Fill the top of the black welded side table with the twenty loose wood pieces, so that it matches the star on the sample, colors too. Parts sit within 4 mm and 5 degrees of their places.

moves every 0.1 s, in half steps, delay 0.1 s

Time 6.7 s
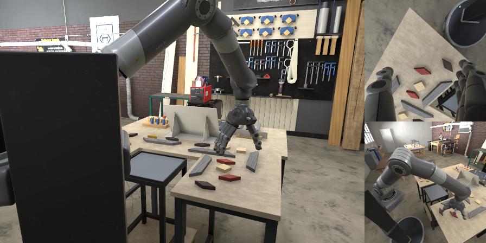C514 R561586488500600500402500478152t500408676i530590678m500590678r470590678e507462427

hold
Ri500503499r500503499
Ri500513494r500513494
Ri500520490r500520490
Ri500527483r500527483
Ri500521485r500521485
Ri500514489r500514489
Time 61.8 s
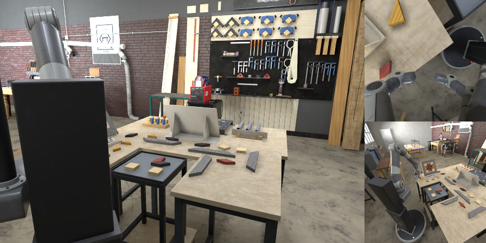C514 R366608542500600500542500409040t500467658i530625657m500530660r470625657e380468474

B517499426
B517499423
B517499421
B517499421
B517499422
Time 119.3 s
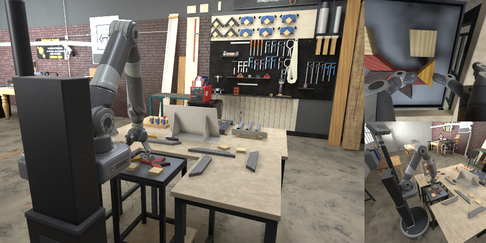C514 R440628558497600503408496538032t500471658i530615665m500526660r470619662e441471509

R500512500
R500508500
R500504500
hold
hold
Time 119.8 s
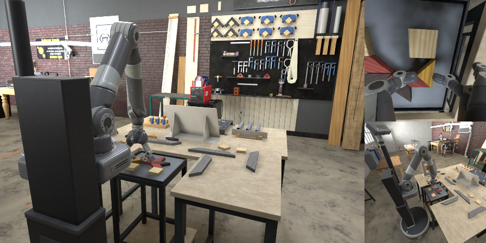C514 R440630558497600503408496538032t500471658i530615665m500526660r470619662e441473511

Rt500501500
Rm500499500
Rt500499500m500501500
Rt500498500m500503500
Rt500496500m500504500
Rt500497500i500504497m500504500r500503498
Ri500507495r500504496
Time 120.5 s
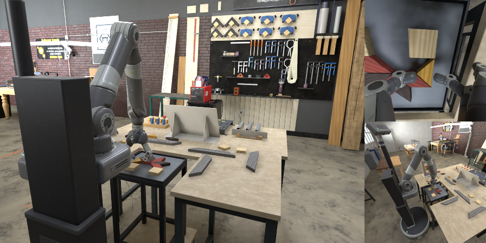C514 R440630558497600503408496538038t500468658i530615665m500529661r470619662e441473511

Ri500508494r500505496
Ri500506495r500505496
hold
hold
R501480504500502500500t500496501i500501499m500504500
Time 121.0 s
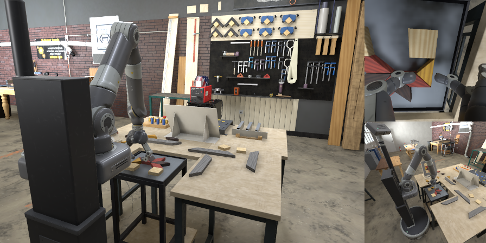C514 R440630558497600503408496538041t500467658i530624658m500531661r470624658e441473511

R503462513500508500500r500501499
R510462546500522500500
R515474579500538500500e484510522
R518488599498548501500e483524543
R519496604500550500500t500499500
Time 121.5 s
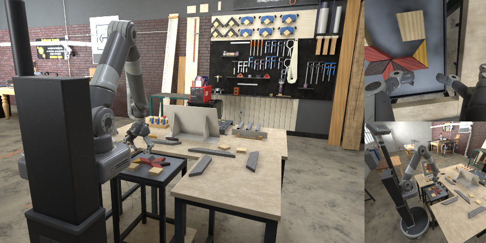C514 R443623571497600504418496557048t500464659i530624657m500535661r470625657e439472511

R519500604500548500500
R519502604500548500500
R520502605502550499500
R519502604504550499500
R519500604503550500500
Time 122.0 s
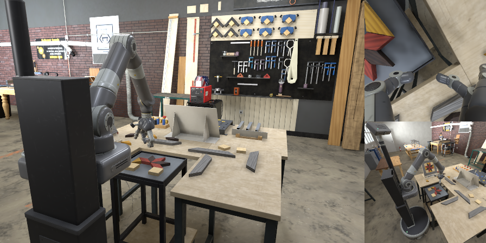C514 R448623600499600504455496589049t500463659i530624657m500535661r470625657e435484526

R519502604503550500500
R520502605504548499500
R520502603504548499500
R518502597503546500500
R518502592503544500500
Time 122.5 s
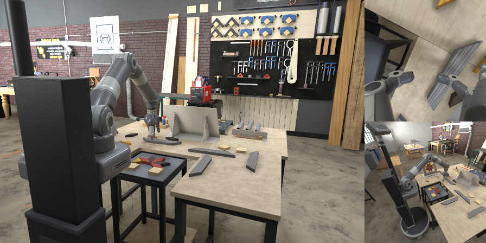C514 R454623629501600505502495600049t500463659i530624657m500535661r470625657e432502542

R516502581504538499500
R514502565504530499500
R511502544504520499500
R508504527503512500500
R503504513503506500500
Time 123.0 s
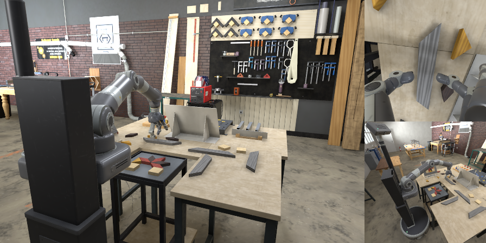C514 R457624647502600506532494595049t500463659i530624657m500535661r470625657e432524552

R501502504
hold
hold
hold
R502512499
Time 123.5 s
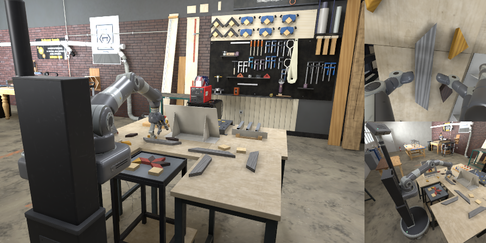C514 R457624648502600506533493594049t500463659i530624657m500535661r470625657e432526552

R500522497
R500530497
R499532498
R499526498
R500516500
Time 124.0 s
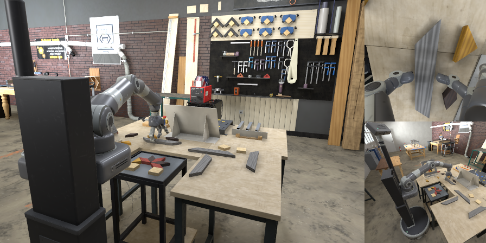C514 R457631648502600506533493594049t500463659i530624657m500535661r470625657e432529553

R500508500
hold
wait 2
Rt500505499m500495499
hold
hold
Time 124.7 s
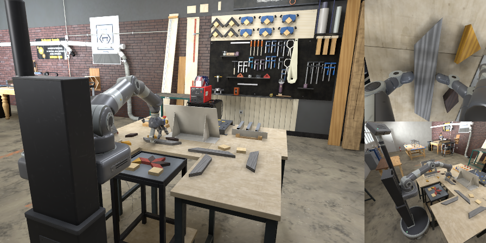C514 R457633648502600507533493594047t500464658i530624657m500534660r470625657e433530553

Rt500498501m500499500
Rt500499500i500497503m500496499r500497503
Rt500501499i500493506m500495498r500493506
Ri500493506r500493506
Ri500492506m500496499r500492506
Rt500504499i500492506m500494499r500492506
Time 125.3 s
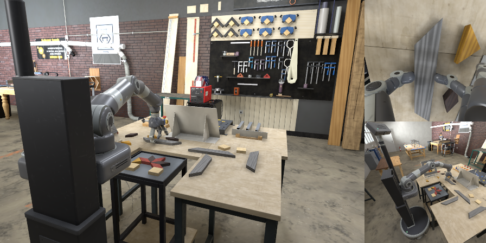C514 R457632648502600507533493594042t500465658i530619662m500530659r470619662e433530553

Ri500492506r500492506
Ri500492505r500492505
R502502503i500493504r500494504
R505500514i500494503r500496503
R509500521i500494503r500495503
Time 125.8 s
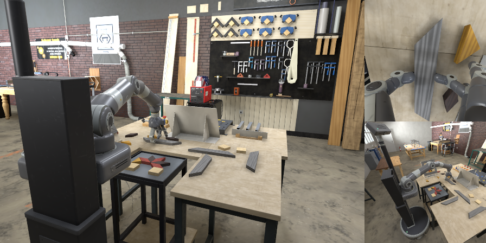C514 R457632648502600507533493594041t500466658i530607670m500530660r470608670e433531553

R510500523i500495503r500498501
R507500515r500500499
R503502508r500499500
hold
Rr500495502
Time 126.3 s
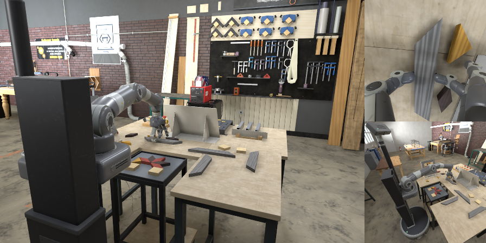C514 R459632652502600506533493594041t500466658i530601674m500530660r470604672e435540555

hold
Rt500502499m500497499r500499500
Rt500500501m500499500r500504499
Rt500498500m500502500
Rt500497500m500503500r500502499
Rt500496501m500504500
Rm500503500
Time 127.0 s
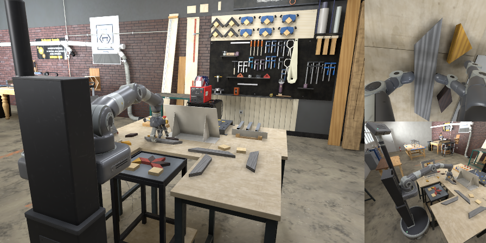C514 R459632653502600506533493594045t500464658i530600674m500532660r470604672e435540555

hold
Rt500500499i500508495m500502500r500507496
Rt500501499i500516490m500501500r500513491
Ri500516490r500515490
Rt500501500i500514490r500513490
R502490499i500509492r500508493
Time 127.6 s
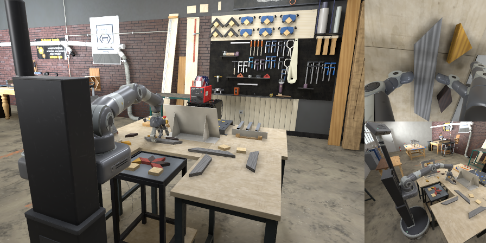C514 R459632653502600507533493594049t500462658i530614666m500535660r470615665e435540555

R502476499i500507494r500505496
R500468500
R500472500
R500482500
hold
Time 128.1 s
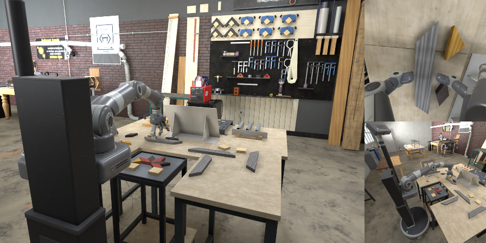C514 R459627653502600507533493594048t500463658i530624657m500535660r470625657e435536554

hold
Rr500500499
hold
R492496503r500501498
R478492507r500503497
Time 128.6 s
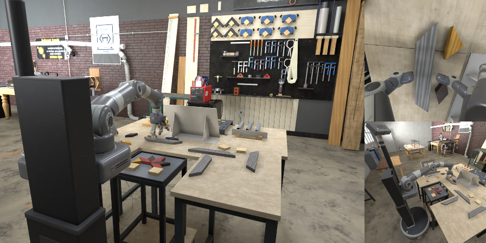C514 R459626653502600507533493594048t500463658i530624657m500535660r470621660e435536554

R472492509r500503497
R474492509
R484496505r500503497
Rr500503497
R498498501r500503497
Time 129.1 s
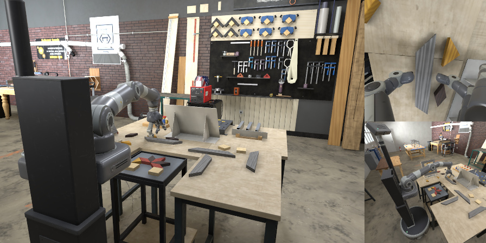C514 R453624655503600506533493594048t500463658i530624657m500535660r470619662e432538555

Rr500503497
Rr500504497
hold
hold
R515504493r500505496
